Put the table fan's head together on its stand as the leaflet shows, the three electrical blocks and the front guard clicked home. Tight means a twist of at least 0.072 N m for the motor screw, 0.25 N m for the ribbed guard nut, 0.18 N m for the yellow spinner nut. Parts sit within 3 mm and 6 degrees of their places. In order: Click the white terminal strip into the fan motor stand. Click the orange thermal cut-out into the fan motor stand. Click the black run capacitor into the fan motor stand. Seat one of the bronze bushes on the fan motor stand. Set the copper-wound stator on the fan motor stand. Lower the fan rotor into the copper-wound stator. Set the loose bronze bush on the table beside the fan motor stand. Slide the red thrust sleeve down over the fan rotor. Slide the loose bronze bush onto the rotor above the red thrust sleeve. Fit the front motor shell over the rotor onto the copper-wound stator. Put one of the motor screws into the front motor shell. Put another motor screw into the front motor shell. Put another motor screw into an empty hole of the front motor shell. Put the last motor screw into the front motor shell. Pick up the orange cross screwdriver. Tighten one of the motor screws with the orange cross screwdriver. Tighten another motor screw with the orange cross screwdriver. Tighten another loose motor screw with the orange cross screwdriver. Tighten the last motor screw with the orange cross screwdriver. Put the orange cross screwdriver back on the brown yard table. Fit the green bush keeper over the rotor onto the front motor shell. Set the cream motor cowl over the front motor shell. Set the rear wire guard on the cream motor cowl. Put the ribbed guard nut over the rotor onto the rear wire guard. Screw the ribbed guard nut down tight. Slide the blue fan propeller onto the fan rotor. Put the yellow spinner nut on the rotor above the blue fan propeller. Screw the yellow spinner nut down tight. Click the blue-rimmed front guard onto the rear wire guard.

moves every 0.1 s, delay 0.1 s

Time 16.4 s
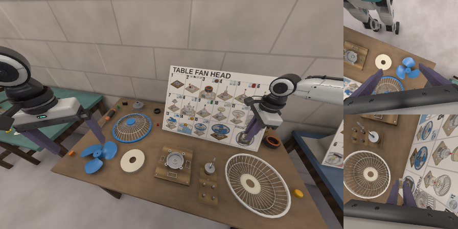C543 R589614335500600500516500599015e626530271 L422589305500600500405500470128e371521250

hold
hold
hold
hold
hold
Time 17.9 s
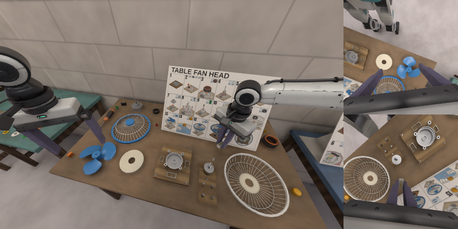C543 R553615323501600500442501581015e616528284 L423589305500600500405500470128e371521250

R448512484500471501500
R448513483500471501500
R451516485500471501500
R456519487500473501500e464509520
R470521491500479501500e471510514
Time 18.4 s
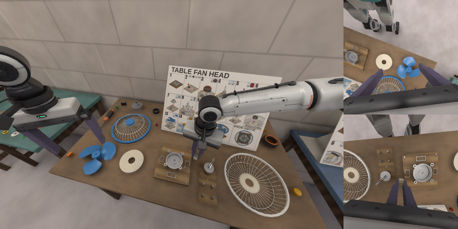C543 R525623314501600500407501538015e596530298 L423589305500600500405500470128e371521250

R484521494500485500500e483510508
R494513498500492500500
R498504500
R500500500
hold
hold
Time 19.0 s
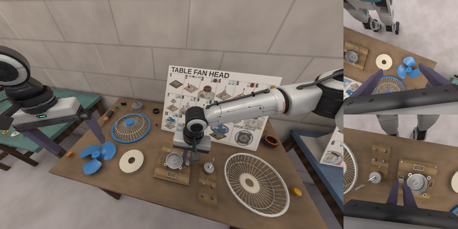C543 R519630311501600500402501520015e587534302 L423589305500600500405500470128e371521250

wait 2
R501505500
R501511499500501500500
R500514499
R500513500
R500511500
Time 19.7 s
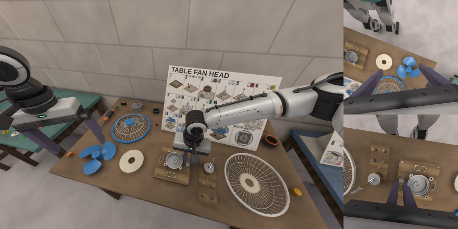C543 R519634311501600500402501521015e587536303 L423589305500600500405500470128e371521250

R500508500
R500504500
hold
hold
R500505500
R500507500
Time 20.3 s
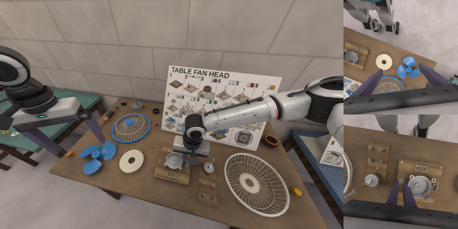C543 R519637311501600500402501521015e586538303 L423589305500600500405500470128e371521250

R501510500
R501513500500500501500
R501516500
R501518500
hold
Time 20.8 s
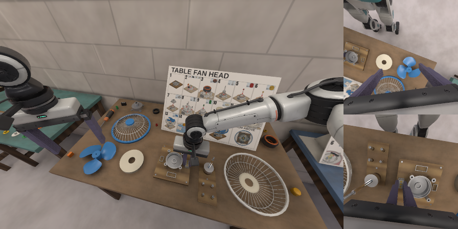C543 R519638312500600500402500521015e586539304 L423589305500600500405500470128e371521251

hold
R501514500
R501509500
R500504500
R500499500e500495500
R500498500
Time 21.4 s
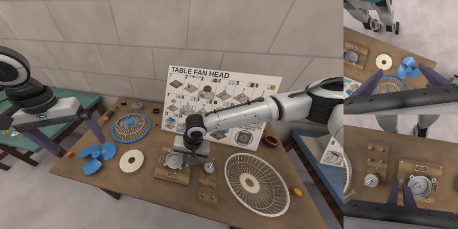C543 R519637311500600500402500521015e587539303 L423589305500600500405500470128e371521250

hold
hold
R500499500
R500499500500500500510
R500499500500500500506
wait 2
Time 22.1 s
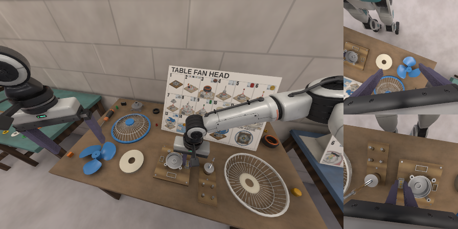C543 R519637311500600500402500521025e586538303 L423589305500600500405500470128e371521250

R499500500
hold
hold
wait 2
R501487500500501500500 L487509504500504500460
R502472500500503500500 L473518509500508500460
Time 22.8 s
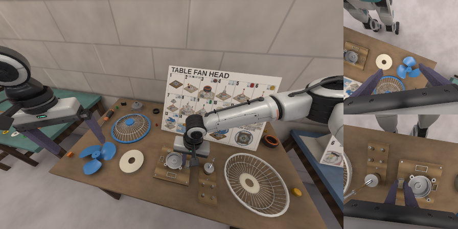C543 R519637311500600500402500521021e587537303 L422590305500600500404500471128e370522249

R508462500500506499500 L463525513500511500460
R516459500500509499500 L459528515500512500500
R523458500499511500500e525476485 L457528515501513500460
R528460500499512500500e529477481 L456528515501513501460
R532464500500511500500 L456529515501513501460
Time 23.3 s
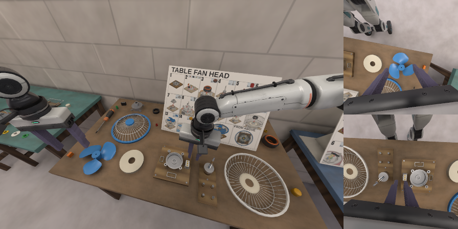C543 R525618311500600500406500533021e596527298 L403602311501600499401501490077e368529245

R536469500500511500500 L456530516501514501473
R541477500499511500500 L456530515500514501500e501505505
R544483500499511499500 L457529515500513501500e503504510
R546485501500512499500 L461531515501513501500e503510511
R547484500500512499500 L466533513501512500500
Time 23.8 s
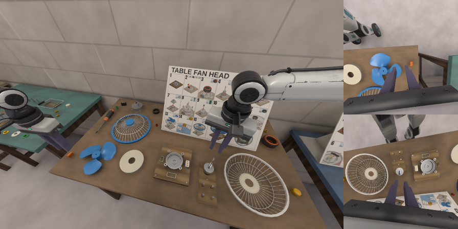C543 R546602312500600500415499552021e615522283 L379619319500600499401501515030e368533248

R545481500499511499500 L477530509501509500500
R542479501499511500500 L489525505501506501500
R535480501500509500500 L497514502501504501500
R526484500500507499500 L500504501
R513491500
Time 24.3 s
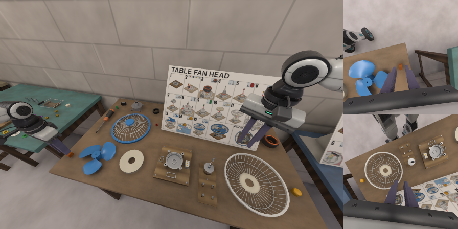C543 R569592312499600500427499569021e629525266 L368633322500600500405500530030e370538253

R504497501
hold
L500500500
hold
hold
L501511501500499500500
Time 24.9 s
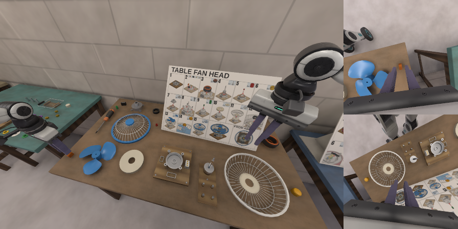C543 R572589312500600500429500571021e630525264 L368633323500600500405500530030e370538253

L502520501500498500500
L502521501
L501515501
L500508500
hold
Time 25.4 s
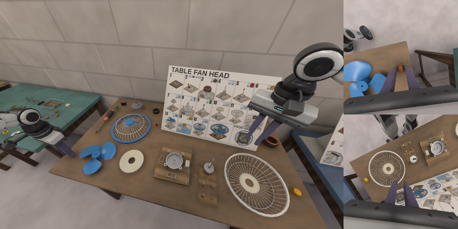C543 R572589312500600500429500571021e630525264 L369641323500600500404500529030e371540255

hold
L500500500500500500470
hold
hold
hold
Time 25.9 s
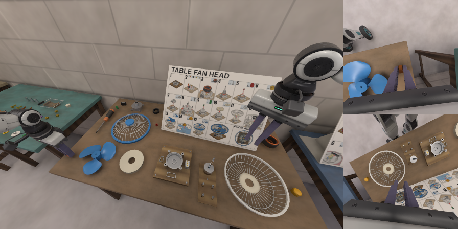C543 R572589312500600500429500571021e630525264 L369641323500600500404500529011e371541255

hold
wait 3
L505486500
L513473500500499500500
L527472499e498488494
L541478497499499500500e500489499
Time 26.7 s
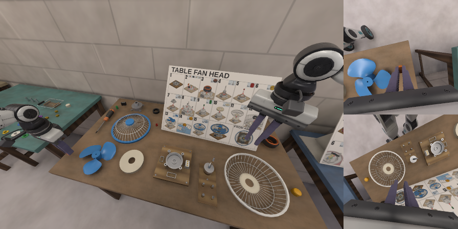C543 R572589312500600500429500571021e630525264 L373634323500600501404500528011e370539254

L550485497499499500500e502491503
L553491497e504494508
L553495496500499499500e506495512
L553497497e509495517
L553498497500499499500e512495521
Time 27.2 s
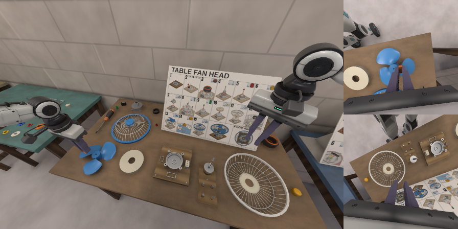C543 R572590312500600500429500571021e630525264 L400628321499600500403499526011e371534256

Re500497499 L554498497
R500500500 L554498497500499499500
L553498497
L553498497499499500500
L553497497
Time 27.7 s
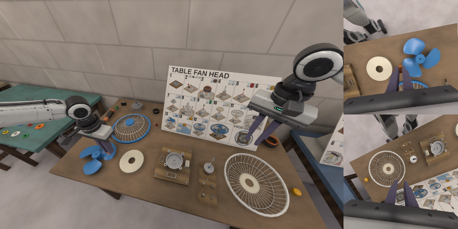C543 R572590312500600500429500571021e630524264 L433627320499600500403499524011e382532272

L553498496500499499500e528497528
L553498496e529496526
L553497497500499499500e532499526
L554498497e536500526
L553498497500499500500e539499524
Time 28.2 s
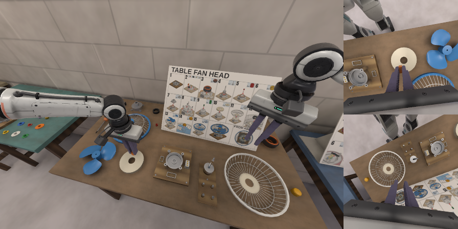C543 R572590312500600500429500571021e630524264 L459625319500600499403500523011e395531285

L552498497e539501521
L551499497500499499500e539503518
L547503497e538504515
L532512498
L516517499
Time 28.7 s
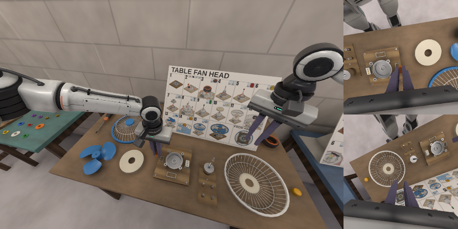C543 R572590312500600500429500571021e629524264 L486626317500600499402500521011e417532296

L505513500501499499500
hold
hold
hold
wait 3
L499505501
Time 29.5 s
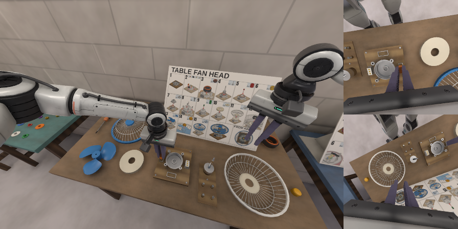C543 R572590312500600500429500571021e630524264 L488630317500600500402500520011e421535298

L499511501500501500500
L499514500
L500514500
L500511500
L500508500
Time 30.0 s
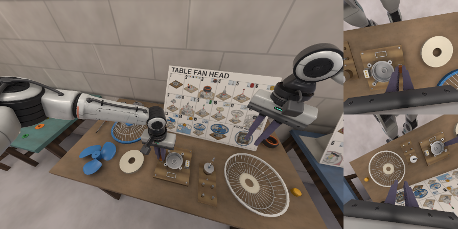C543 R572590312500600500429500571021e630524264 L488636318500600500402500521011e422538298

hold
L500502500
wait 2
L500505500
L500508500
L500511500
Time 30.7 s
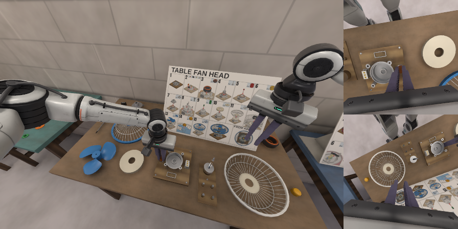C543 R572590312500600500429500571021e630524264 L488638318500600500402500521011e422539298

L499513500
L499516500
L499518500
L499519500
hold
hold
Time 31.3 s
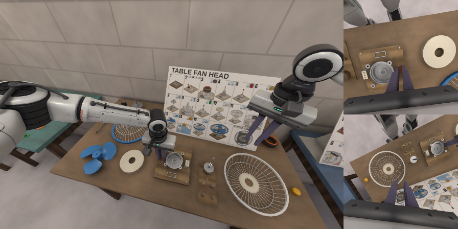C543 R572590313500600500429500571021e630524265 L488638319500600500402500521011e422540299

L499514500
L499510500e503501501
L499504500
L500499500
L500498500
hold
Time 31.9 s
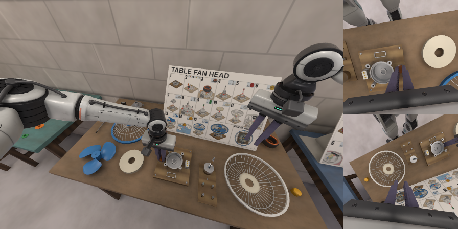C543 R572589312500600500429500571021e630524264 L488637317500600500402500521011e422538298

hold
hold
L500499500
L500500500500500500510
L500500500500500500506
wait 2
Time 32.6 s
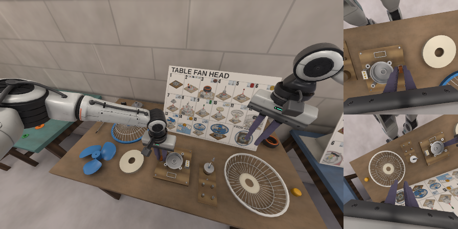C543 R572590312500600500429500571021e630524264 L488638318500600500402500521021e422539298

hold
hold
hold
hold
R500485500 L498486500500499500500
R500470500 L494472499500497500500
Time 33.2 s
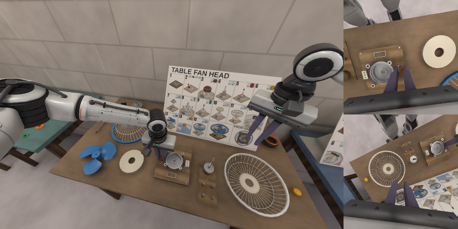C543 R572589312500600500429500571021e630524264 L488637317500600500402500521017e422538298

R500464500 L483465497500494500500
R500469500 L471467494500492501500
R499482500 L461469493499491501500e464478483
R500494500 L455471492499490500500e458480477
L453473491499490500500e455484472
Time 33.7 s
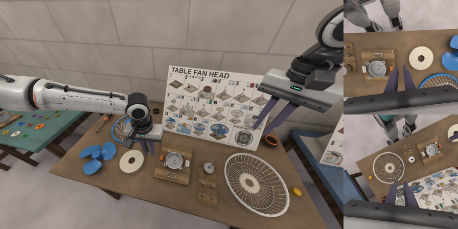C543 R572575312500600500429500571021e628520264 L474619315500600500400500508017e409528293

L453474491500490500500e460487470
L454474492500490501500
L453474492499490501500
L453474491499490500500
L453473491499490500500
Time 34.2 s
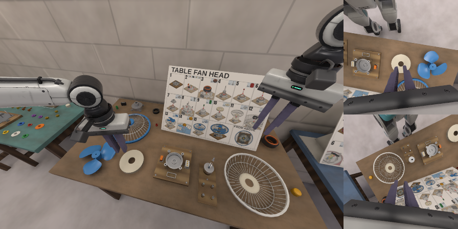C543 R572575312500600500429500571021e628520264 L446603309501600500401501487017e382522270

L454473491499490501500
L455475492499491501500e478500463
L461479494500492501500
L470483495500493501500
L483491497
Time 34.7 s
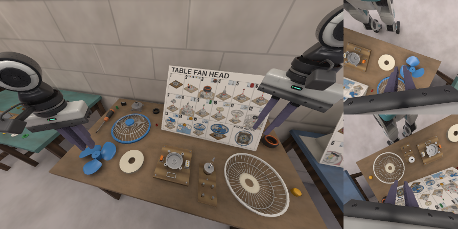C543 R572575312500600500429500571021e629520264 L424591305501600500404501471017e371523251

L494497500
hold
hold
hold
B500500504
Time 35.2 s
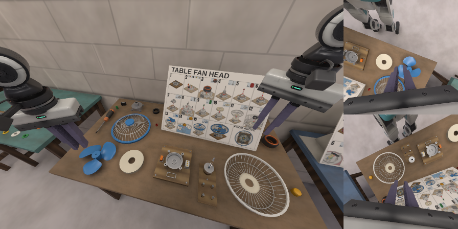C543 R572575312500600500429500571021e628520264 L422590305500600500405500470017e370523250

B500500511
B500500519
R499500500 B500500527
B500500535
R499500500 B500500542
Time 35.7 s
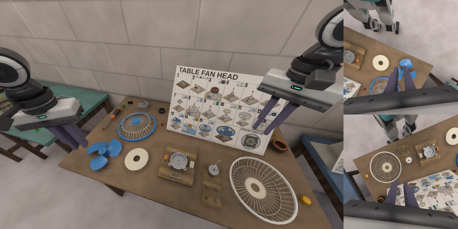C543 R572575312500600500429500571021e629520262 L422590305500600500405500470017e371523252

L499500499 B500500548
R499500501 B500500554
B500500560
B500500566
B500500571
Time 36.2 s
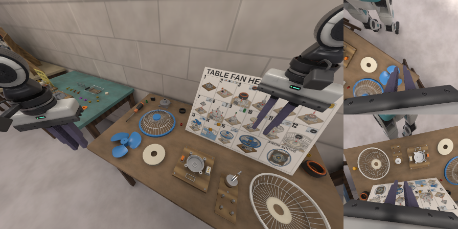C543 R572575313500600500429500571021e629520261 L422590304500600500405500470017e371523253

B500500574
B500500577
B500500579
B500500581
B500500583
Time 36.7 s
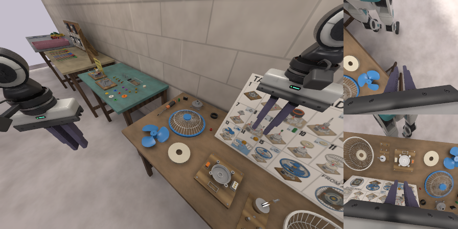C543 R572575313500600500429500571021e630520260 L422590304500600500405500470017e371523254

B500500583
B500500582
B500500580
B500500579
B500500576
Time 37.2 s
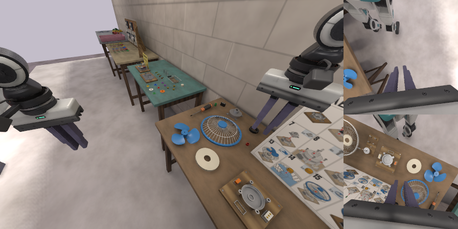C543 R572575313500600500429500571021e630520261 L422590304500600500405500470017e371523254

B500500572
B500500567
B500500563
B500500558
B500500551
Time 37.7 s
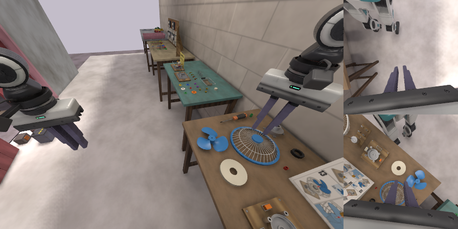C543 R572575313500600500429500571021e629520262 L422590304500600500405500470017e371523253

B500500544
B500500538
B500500531
R501500499 B500500523
L501500501 B500500515
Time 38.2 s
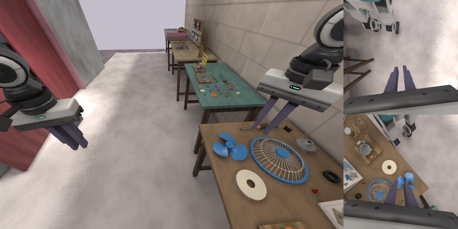C543 R572575313500600500429500571021e629520263 L422590304500600500405500470017e371523251

B500500507
B504500501
B513500499
B524500500
B536500500
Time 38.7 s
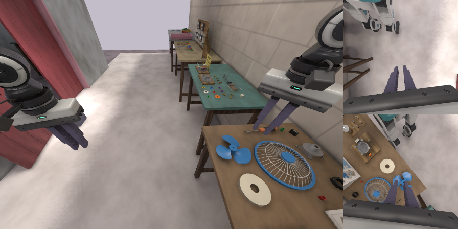C543 R572575312500600500429500571021e628520263 L422590305500600500405500470017e370523250

B546500499
B554500499
B559500499
B563500499
B565500499
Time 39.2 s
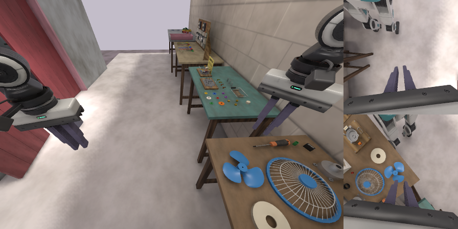C543 R572575312500600500429500571021e628520264 L422590305500600500405500470017e370523250

B564500500
B561500500
B557500499
B550500499
B542500499
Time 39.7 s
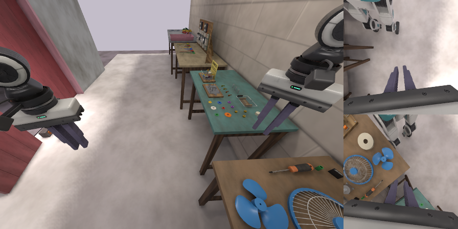C543 R572575312500600500429500571021e628520261 L422590305500600500405500470017e371523247

B532500500
B521500500
B509500500
B501500495
B499500490
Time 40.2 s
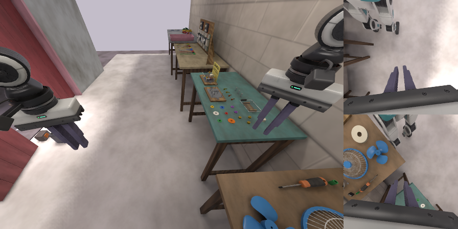C543 R572575312500600500429500571021e628520264 L422590305500600500405500470017e371523250

B499500489
hold
hold
hold
R514506497500506500511
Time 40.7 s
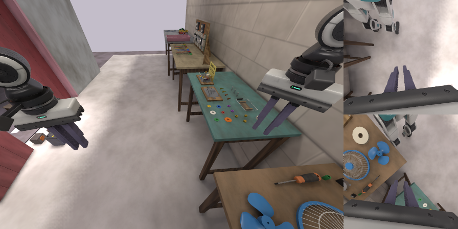C543 R572575312500600500429500571021e628520264 L422590305500600500405500470017e371523250

R530513495500513500500
R540517492500517500500
R543518492500518500500
R544519491500519500500
R545520491500519499500
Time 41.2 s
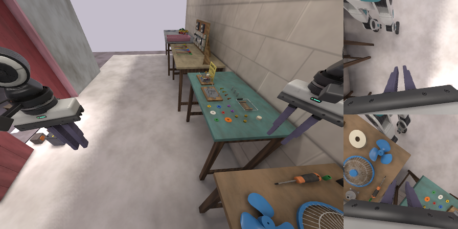C543 R590582309499600500451500587032e635529253 L422590305500600500405500470017e370523250

R545520491500519499500
R545519491500519500500
R545519491500519500500
R545519492500519499500
R544519492500519499500
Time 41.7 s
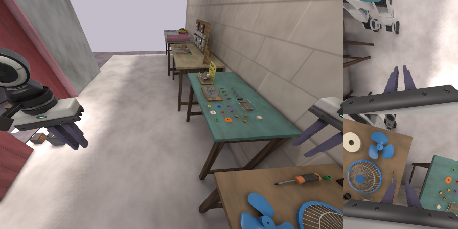C543 R615593304499600500485500599032e639540236 L422590305500600500405500470017e370523250

R544518492500519499500e499512482
R544519491500519499500e499512485
R544519492500519499500e499509487
R545519492500519499500e499506490
R545519491500518499500e499505492
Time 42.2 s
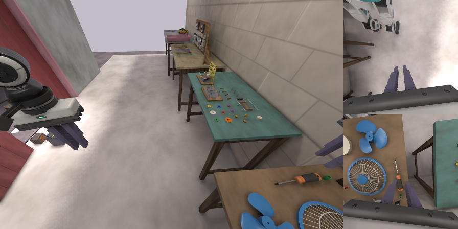C543 R639603300500600500521500598032e639546226 L422590305500600500405500470017e370523250

R544519492500518500500
R544519492500519500500
R544519491500519499500
R544518492500519499500
R544519492500519499500
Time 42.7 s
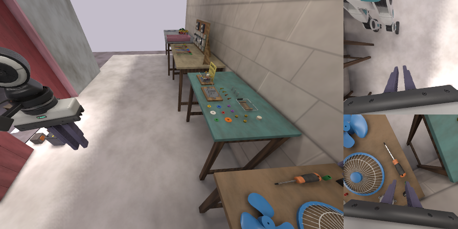C543 R664614296499600500554501584032e639546225 L422590305500600500405500470017e370523250

R544520492500519499500
R542523492500519499500
R537525494501518499500
R526526496501514499500
R514523499500509499500
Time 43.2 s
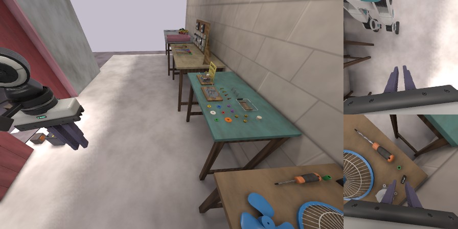C543 R686628291499600500581501559032e639542237 L422590305500600500405500470017e370523250

R505514500500505499500
R501505501
hold
hold
hold
hold
